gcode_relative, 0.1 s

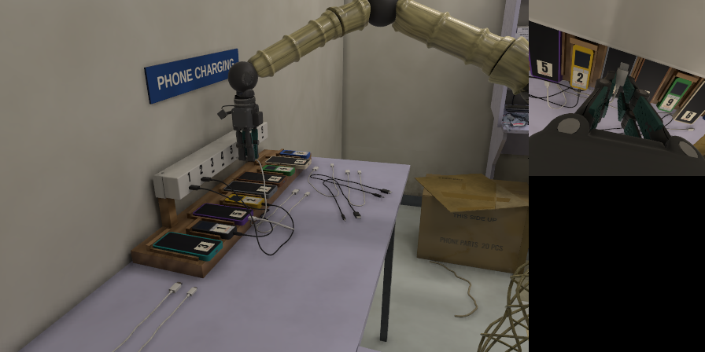R 869 -415 960, 0 1 -100, -47 -88 -1, 15. Base. Camera 901 799 1356, -6 -93 -36, -100 8 -5

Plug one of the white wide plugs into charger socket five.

G91 G1 X2.1 Y-1.1 Z-1.3 A0.0 B0.0 C0.0 S0.0
